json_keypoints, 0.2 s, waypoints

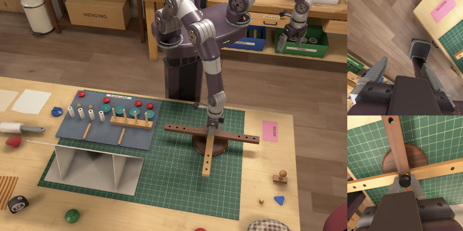R 441 -144 102, -1 0 -100, 80 -60 0, 31. L 286 345 313, 0 0 -100, 0 -100 0, 94. Base. Camera 1167 -665 1311, -57 25 -78, 42 91 -1
{"right": {"points": [441.5, -143.7, 222.3, 420.2, -128.7, 102.5, 461.1, -159.2, 102.2]}, "left": {"points": [285.9, 345.4, 432.9, 285.7, 288.4, 312.9, 285.7, 402.4, 312.9]}, "base": [0.0, 0.0, 0.000]}

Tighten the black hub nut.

{"right": {"points": [441.7, -144.1, 222.3, 436.4, -134.9, 102.4, 444.9, -153.0, 102.3]}, "left": {"points": [285.8, 344.6, 433.0, 285.6, 287.6, 313.0, 285.6, 401.6, 313.1]}, "base": [0.5, 0.3, 0.001]}
